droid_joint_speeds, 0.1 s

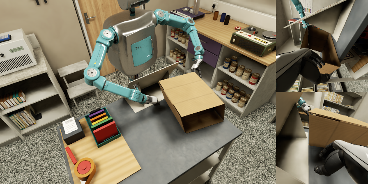R joints 63 56 -88 92 111 -39 -21, 420 -194 70, -33 28 -90, 70 71 -4, 31, tips 15 24 124, 22 70 125, 4 70 125. L joints 44 63 -68 97 123 -19 -112, 498 241 96, 65 -14 -75, -1 98 -19, 31, tips 15 -24 124, 21 -70 125, 4 -70 125. Torso joints 412. Base. Camera 1026 -753 972, -58 43 -69, 65 76 -7

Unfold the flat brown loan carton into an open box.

[0.04, -0.05, -0.18, -0.12, 0.06, 0.00, 0.98, 0.68, 0.000, 0.000, 0.000, 0.000, 0.000, 0.000, 0.000, 0.000, 0.000, 0.05, -0.18, 0.08, -0.37, 0.30, -0.18, -0.02, 0.67, 0.000, 0.000, 0.000, 0.000, 0.000, 0.000, 0.000, 0.000, 0.000, 0.003, 0.000, 0.000, 0.00]
